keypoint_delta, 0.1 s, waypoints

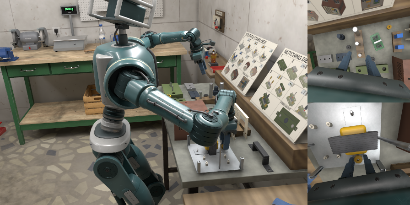R 264 638 1057, 0 100 0, -19 0 98, 28. L 258 468 1569, 32 94 12, -26 21 -94, 44. Base. Camera 1524, -2 38 92, 100 4 0

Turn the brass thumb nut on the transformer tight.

R500504500505500514493501485 L500500500 B500500500
